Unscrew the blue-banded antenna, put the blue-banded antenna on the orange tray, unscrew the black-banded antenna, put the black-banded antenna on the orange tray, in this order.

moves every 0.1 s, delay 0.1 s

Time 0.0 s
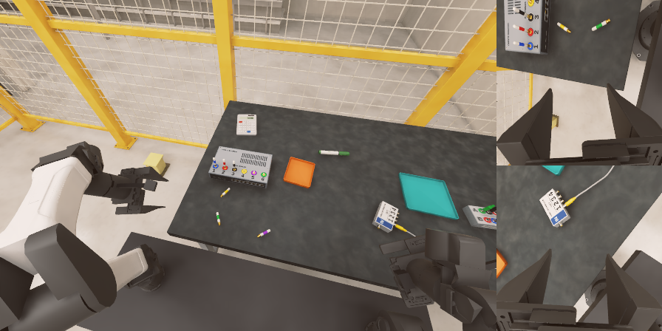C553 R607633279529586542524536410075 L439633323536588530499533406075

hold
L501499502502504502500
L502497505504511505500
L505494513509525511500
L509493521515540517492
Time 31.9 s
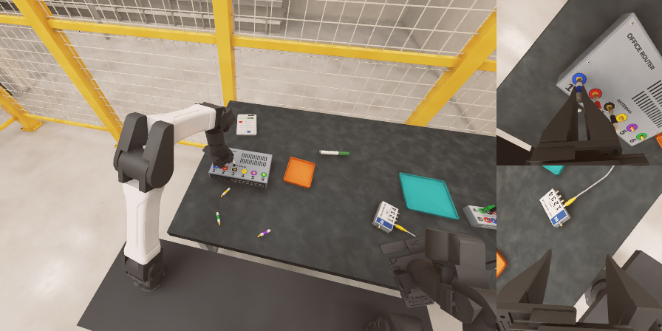C553 R607633279529586542523536410075 L467656373499600500577501564007

L497500500500440501500
L497500500500436500500
L499500499501437500500
L499500499501437501500
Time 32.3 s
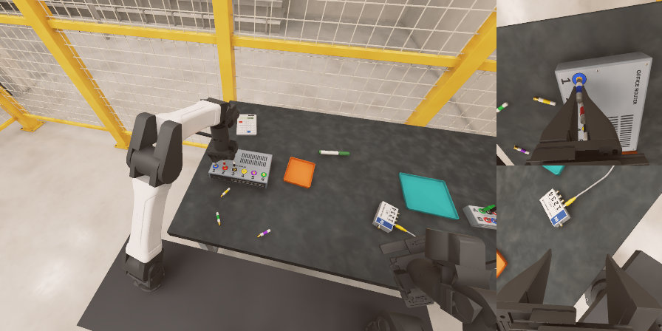C553 R607633279529586542523536410075 L466656373500600500504500600007

L500500499500438500500
L500500498500437500500
L501500498500437500500
L501500498500437500500
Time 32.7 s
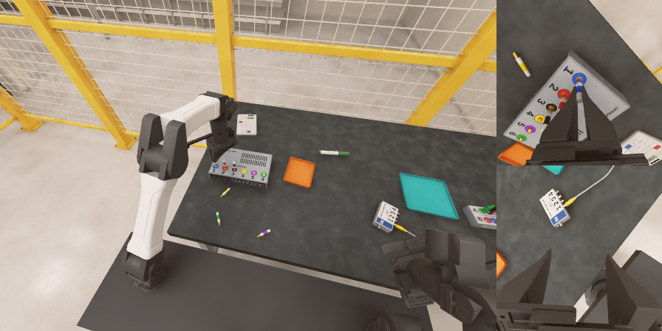C553 R607633279529586542524536410075 L466656373499600501427499568007

L502500498500438500500
L503500498500438500500
L503501498499437499500
L503501498499436499500
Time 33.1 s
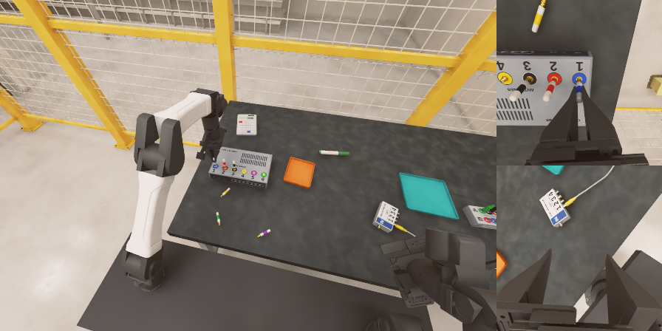C553 R607633279529586542524536410075 L467656373499600501400499499007

L503500498500437499500
L503498498500437499500
L503497499500437499500
L503495499500439499500
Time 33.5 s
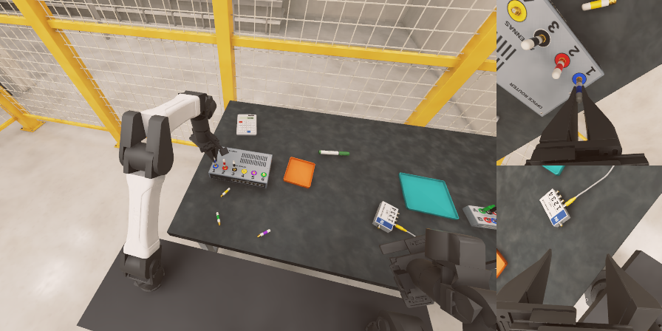C553 R607633279529586542524536410075 L467656373498600501445500416007

L502493500500441499500
L502491500501448499500
L500491500501467499500
L501493500501486499500
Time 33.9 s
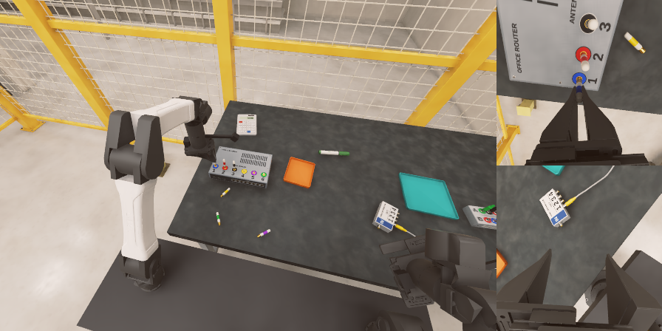C553 R607633279529586542523536410075 L467655373498600499517500401007

hold
hold
L501494499500501499500
L502487500500503499500
